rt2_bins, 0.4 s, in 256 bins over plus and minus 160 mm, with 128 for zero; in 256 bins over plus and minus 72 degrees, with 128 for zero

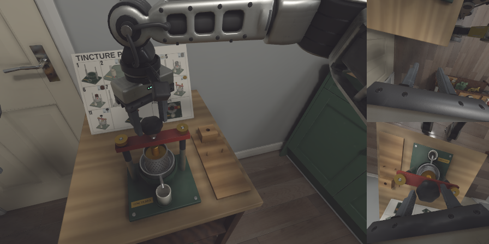R 430 -27 1035, 0 0 -100, -47 88 0, 59. L 370 284 1017, 0 0 -100, -100 0 0, 44. Base. Camera 120 -21 1316, 71 -19 -68, -26 -97 0

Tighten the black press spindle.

0 128 128 128 128 128 121 150 128 128 128 128 128 128 153 128 128 128
